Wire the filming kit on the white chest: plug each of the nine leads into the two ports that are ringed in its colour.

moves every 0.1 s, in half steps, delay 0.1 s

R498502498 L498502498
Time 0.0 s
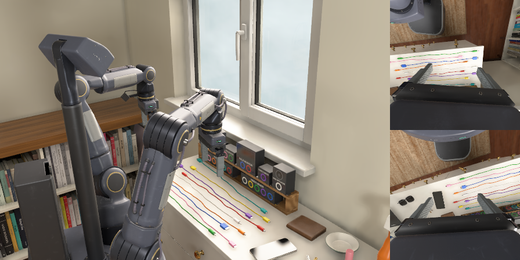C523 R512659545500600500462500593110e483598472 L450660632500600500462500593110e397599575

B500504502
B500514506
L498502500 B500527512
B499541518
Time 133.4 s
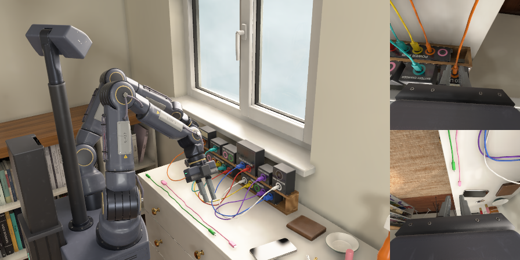C523 R510697555529584454585500553021e438600557 L502706696546584530445500584018e413614657

R500516498 L490484493
R498534498 L477468485500498500500
R498556498500502500500 L462466476500486500500
R498572498 L452476473500472500500
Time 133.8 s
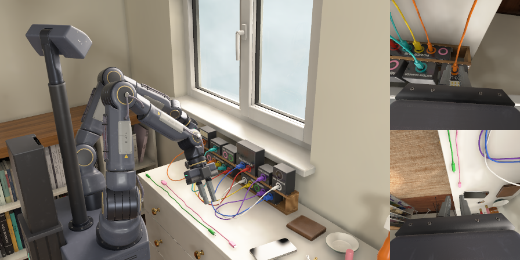C523 R510702555529584454585500553021e440602562 L499702694545584531444500583018e409610653

R500582498 L450484471500464500500
R500576498 L450490475500462500500e483474457
R498558498 L450492475500462502500e484478463
R498538500 L448492473500462502500
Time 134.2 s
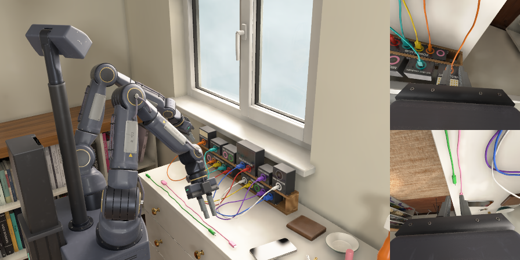C523 R510718555529583453585501553021e445609574 L488698689536584541425500566018e406604643

R498520500 L448494471500462500500
L448496473500460500500
L450500475500460500500
L450504475500462500500
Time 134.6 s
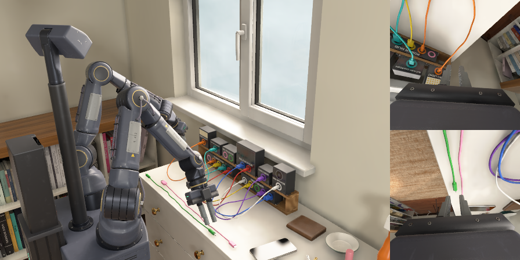C523 R510721555529584453585500553021e446611576 L478696684523584550409500542018e404601636

L448506475500462500500
L448508473500462500500
L448510473500462500500
R500502498 L450510473500462500500
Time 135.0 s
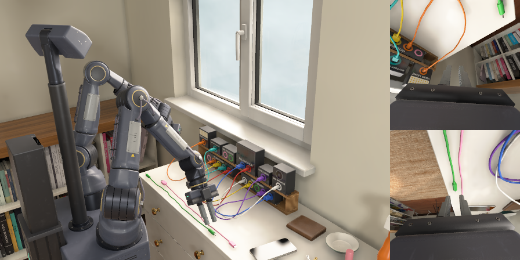C523 R510721556529584453585500553021e446611576 L467697678508584554401500515018e403599633

L448512473498462500500
L448510473500462500500
L446510473500462502500
L448510473500462502500
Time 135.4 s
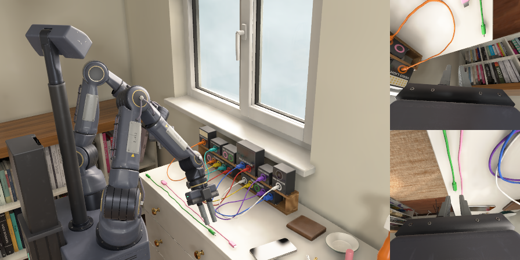C523 R510721555529584453585500553021e446611576 L456699673493584554401500487018e403599630

L448510471500460500500
L448512471500460500500
L450520471500462500500
L450534473500464500500
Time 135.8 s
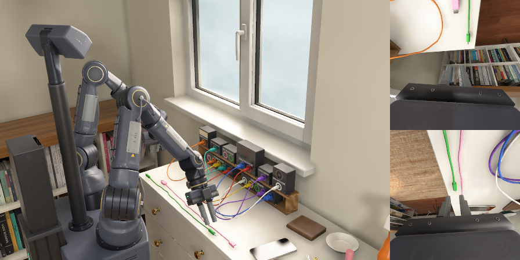C523 R510721555529584453585500553021e446611576 L447701668480584551407500463018e403599629

L467564482500476500500
L483590489498488500500
L494582494
L498556496500498500500
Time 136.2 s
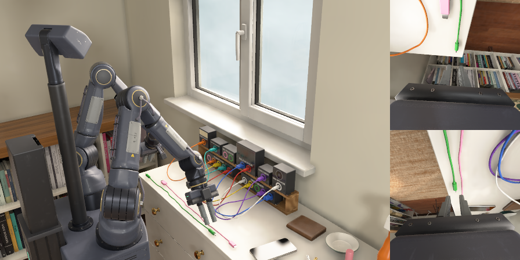C523 R510721555529584453585500553021e446611576 L439716664470584546416500446018e417603627

L498530498
hold
hold
hold
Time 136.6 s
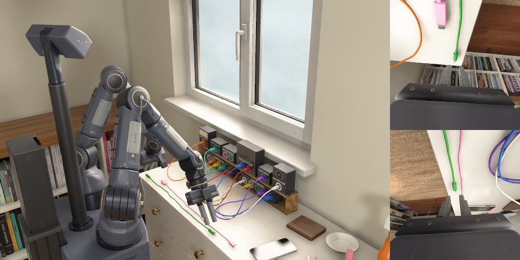C523 R510721555529584453585500553021e446611576 L439721664470584546416500445018e421605626

hold
hold
L500502500
hold
L498502500
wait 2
R498514498 L500514498
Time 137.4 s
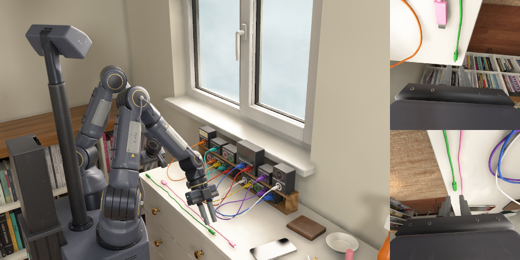C523 R510721555529584453585500553021e446611576 L439721664470584546416500445018e421605627

R498528498 L500526498500502500500
R498536498500498500500 L500536500
R498536498 L498536500
R498534498 L498534498
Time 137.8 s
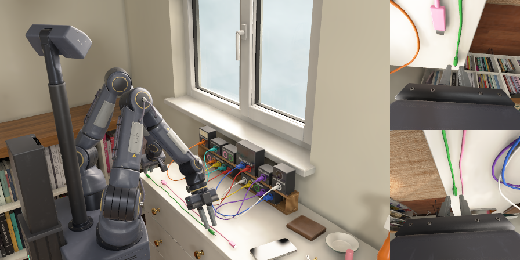C523 R510727555529584454585500553021e449615580 L440727664470584546416500446018e427608626

R498530498 L498530496
R498518498 L498518498500502498500
hold
R498508498500498500500 L500504500500500500500
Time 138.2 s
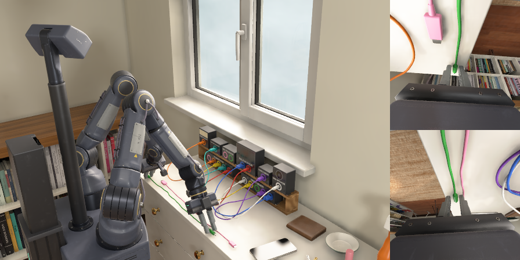C523 R510730555530584454585499553021e450617583 L439731664471584546415500447018e430610625

R498508498500498500479 L500504500500500500482
L498504498500500500500
L498504498
hold
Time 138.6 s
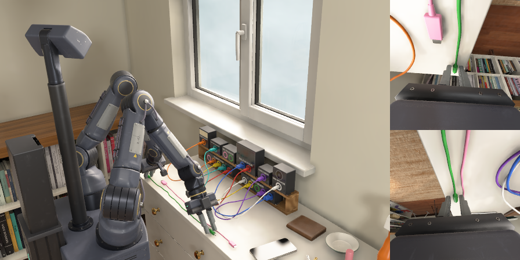C523 R510731555531583454584499554015e449617584 L440731664471584546415500447011e430610625

hold
R500504498500500502500
hold
hold
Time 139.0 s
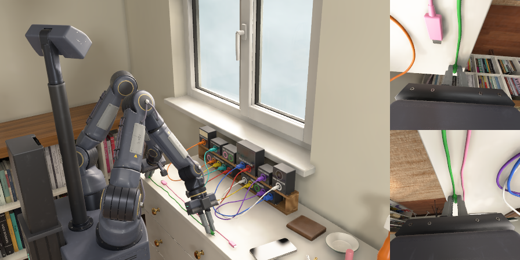C523 R509731555530584454584500554010e450617583 L440731664471584546415500447010e430610625

R496484500 L498488496
R490462503502498500500e477460457 L500468492
R487436509500488500500e458444436 L503442484500508500500
R485424517500478500500e445440425 L509428477500516500500
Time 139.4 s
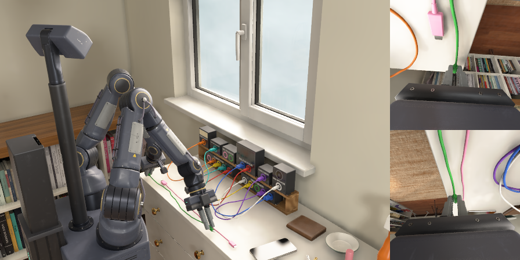C523 R508723557531584455582500557010e445611576 L440724663472584547414500449010e423606625

R485422523500470500500e443444417 L514428473500524500500
R486428525500466498500e447450413 L522430471500528500500
R488434525498464498500 L522436471502530500500
R490434525498464500500 L524436468502532500500
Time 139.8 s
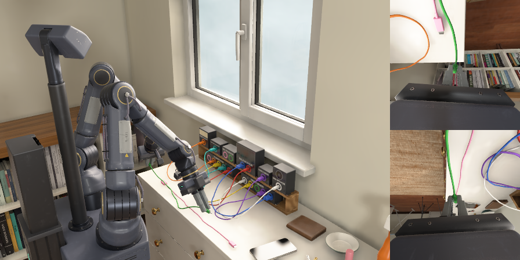C523 R505707562541584464566499575010e434601559 L444709657482584551406500466010e407599624

R494438526500464500500 L526440470500534500500
R500448530500464500500 L530444472500532500500
R512462533500464500500 L537454478500532500500
R524474539500464500500 L547464481500532500500
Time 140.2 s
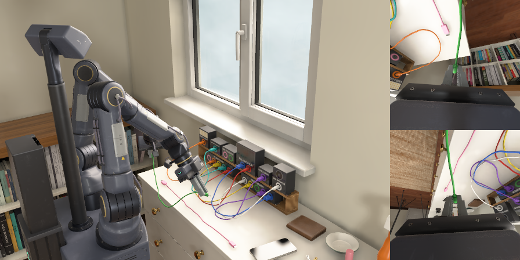C523 R506695568549584476544500590010e432596543 L451696651495584554400500490010e396596625

R539490544500464498500 L555478487500532500500
R549502547500464498500 L564490490500532500500
R553508551500464500500 L570498494500532500500
R555510553502462500500 L578502495500532500500
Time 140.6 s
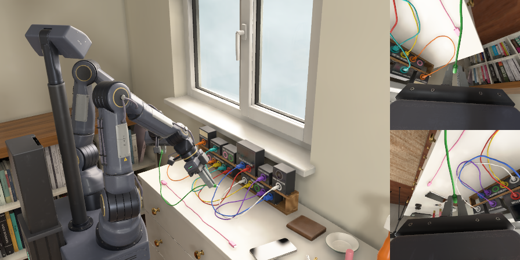C523 R515694578554584489519500598010e439596545 L464693649507584554401500514010e399597625

R555510551502462500500 L578506497502532498500
R555510551500462500500 L578508497500532498500
R555510551500464500500 L576506495500532498500
R553510551502464500500 L576506495500532500500
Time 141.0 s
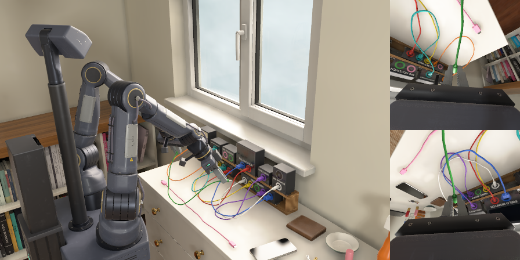C523 R527696589554584504492501600010e450598548 L481694648519584551407500536010e407599624

R555510551502464500500 L578506495500534500500
R553510549502464500500 L576506493500532498500
R551510549502464500500 L574506495500532498500
R551512551500462498500 L576506495500534500500
